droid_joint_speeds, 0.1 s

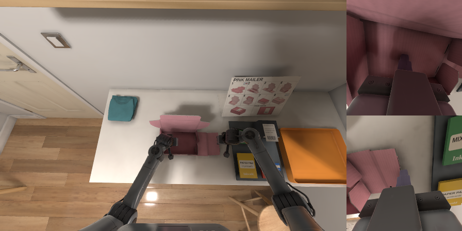R joints 3 31 -18 85 -66 -58 84, 374 -311 46, 4 -2 -100, -3 -100 2, 0. L joints -6 -8 -21 78 -5 -62 22, 381 -7 17, 15 -26 -95, -5 -97 26, 0. Torso joints 665. Base. Head 0 69. Camera 217 0 933, 36 0 -93, 0 -100 0

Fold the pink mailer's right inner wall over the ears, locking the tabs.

[-0.18, 0.20, 0.28, 0.28, -0.19, 0.90, 0.10, 1.00, -0.01, 0.00, 0.00, 0.03, 0.00, -0.02, 0.00, 1.00, -0.007, 0.000, 0.000, 0.00, 0.00, 0.00]
